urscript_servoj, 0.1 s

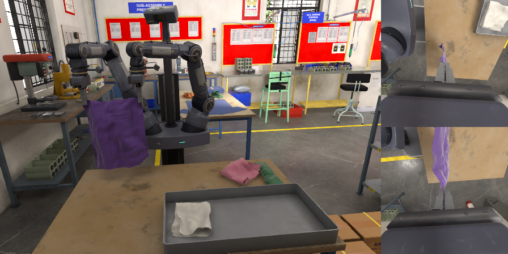R joints 15 1 3 84 -20 91 -103, 368 -393 427, 0 0 -100, 100 0 0, 2. L joints -52 42 4 61 -14 94 146, 370 -141 428, 0 0 -100, 100 -1 0, 2. Torso joints 579. Base. Camera 1518 -10 665, -94 8 -32, 9 100 -3
servoj([0.2576, 0.0125, 0.0441, 1.4656, -0.3409, 1.5864, -1.8000]) # right
rq_move(251) # right
servoj([-0.9137, 0.7265, 0.0622, 1.0629, -0.2369, 1.6455, 2.5459]) # left
rq_move(251) # left
set_torso([0.579])
set_base([0.000, 0.000, 0.0000])

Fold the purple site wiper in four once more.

servoj([0.2556, 0.0138, 0.0461, 1.4653, -0.3422, 1.5873, -1.7977]) # right
rq_move(255) # right
servoj([-0.9107, 0.7251, 0.0624, 1.0640, -0.2357, 1.6454, 2.5427]) # left
rq_move(254) # left
set_base([-0.020, -0.052, 0.0007])
